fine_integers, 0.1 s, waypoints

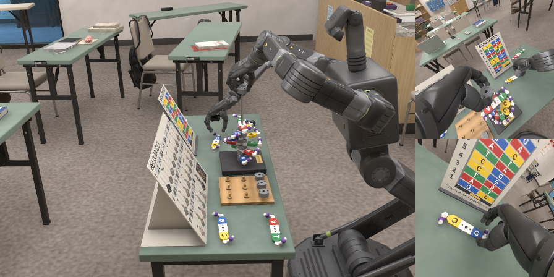R 557 -274 54, 0 0 -100, 98 -18 0, 38, tips 15 20 125, 24 73 125, 7 74 126, -10 41 66, -22 39 59. L 461 -29 320, -7 -30 -95, -97 23 0, 26, tips 14 -25 124, 24 -65 125, 6 -67 125, -10 -43 56, -22 -42 51. Base. Camera 553 1537 821, 2 -91 -41, -100 -1 -3
55659,-27415,5377,24083,20144,3,3847,1465,2000,12484,2379,7299,12543,661,7396,12583,-987,4067,6607,-2151,3880,5944,46106,-2921,31961,17945,-22609,2787,2637,1424,-2489,12429,2394,-6540,12535,631,-6712,12520,-976,-4269,5613,-2166,-4162,5115,0,0,0

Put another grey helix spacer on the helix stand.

55627,-27503,5305,24084,20144,0,3899,1478,1891,12481,2374,7354,12540,658,7401,12580,-976,4086,6472,-2129,3874,5944,46078,-2873,31023,17940,-22600,2805,1272,1669,-4671,11749,2208,-5434,12184,595,-5614,12138,-995,-4234,5575,-2128,-4163,5115,18,-14,1
